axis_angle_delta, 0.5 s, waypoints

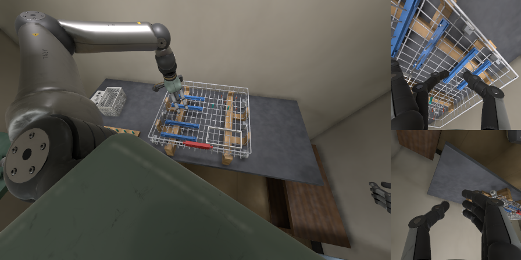R 494 -450 267, 46 45 -76, -81 57 -16, 25, tips 0 -22 145, 23 20 147, 0 21 146, -23 20 147. L 504 412 219, 14 4 -99, 53 84 10, 27, tips 0 23 145, 23 -103 129, 0 -21 147, -23 -100 131. Base. Camera 112 36 732, 45 28 -85, 54 -84 0

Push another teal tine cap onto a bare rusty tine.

right position: 0.0 0.1 0.0; thumb: 0.0 0.0 0.0; index: 0.0 0.1 0.0; middle: 0.0 0.0 0.0; ring: 0.0 0.0 0.0
left position: -12.6 15.8 -1.7; rotation: -0.21 0.01 0.98 4.2; gripper: 2.7; thumb: 0.0 0.0 0.0; index: 0.0 -0.1 0.0; middle: 0.0 0.0 0.0; ring: 0.0 -0.3 -0.3
base: 0.0 0.0 0.0
